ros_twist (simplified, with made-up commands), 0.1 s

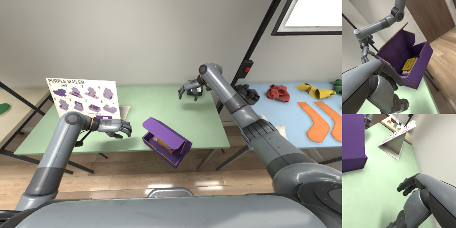R 659 -125 144, -1 0 -100, 30 95 -1, 82, tips 17 -3 124, 28 96 125, 6 96 125, -17 97 121. L 414 236 117, 6 -27 -96, -19 94 -28, 29, tips 17 -22 124, 25 -68 125, 6 -68 125, -14 -68 121. Base. Head -1 52. Camera 125 -2 661, 62 -2 -79, -2 -100 0

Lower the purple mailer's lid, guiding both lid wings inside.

right_twist: {linear: {x: 0.000, y: 0.000, z: 0.000}, angular: {x: 0.00, y: 0.00, z: 0.00}}
right_gripper: {position: 0.082}
right_thumb: {thumb_x: 0.000, thumb_y: 0.000, thumb_z: 0.000}
right_index: {index_x: 0.000, index_y: 0.000, index_z: 0.000}
right_middle: {middle_x: 0.000, middle_y: 0.000, middle_z: 0.000}
right_ring: {ring_x: 0.000, ring_y: 0.000, ring_z: 0.000}
left_twist: {linear: {x: -0.187, y: 0.021, z: -0.013}, angular: {x: -0.40, y: -0.06, z: 0.08}}
left_gripper: {position: 0.021}
left_thumb: {thumb_x: 0.000, thumb_y: -0.015, thumb_z: 0.000}
left_index: {index_x: -0.001, index_y: 0.014, index_z: 0.000}
left_middle: {middle_x: 0.000, middle_y: 0.014, middle_z: 0.000}
left_ring: {ring_x: -0.004, ring_y: 0.010, ring_z: 0.000}
cmd_vel: {linear: {x: 0.000, y: 0.000}, angular: {z: 0.00}}
head: {pan: 0.00, tilt: 0.00}
